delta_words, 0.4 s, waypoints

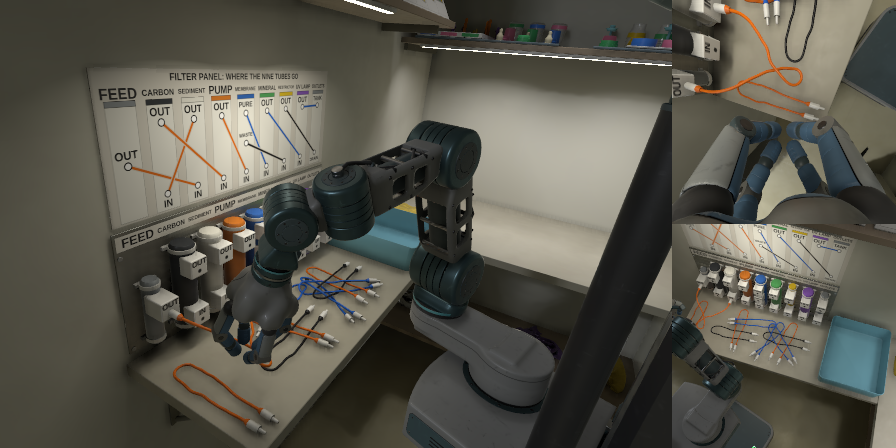R -109 453 514, -25 96 14, 43 24 -87, 17, tips 0 -18 158, 18 0 158, 0 18 158, -18 0 158. Base. Camera 1472, 3 40 92, 100 -8 0

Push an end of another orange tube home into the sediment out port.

R right 4 down 27 near 8 tipnear 2 ccw 38 tipright 15i499500499m500500500r500500500 B500500500
